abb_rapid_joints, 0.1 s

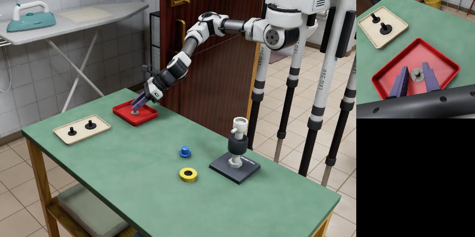R joints 89 85 -106 121 -151 62 80, 737 -273 39, 65 -36 -67, -49 -87 -1, 28. Torso joints 628. Base. Camera 1399 798 732, -55 -66 -51, -78 63 2
MoveAbsJ [89.1,85.2,-106.4,120.5,-151.1,61.7,80.3], vmax, fine, tool0;
g_MoveTo 28.5;
Set_torso [627.6];
Set_base [0.0,0.0,0.0];

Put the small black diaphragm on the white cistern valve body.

MoveAbsJ [88.6,89.1,-103.9,120.8,-146.2,60.9,79.3], vmax, fine, tool0;
g_MoveTo 44.5;
Set_torso [629.2];
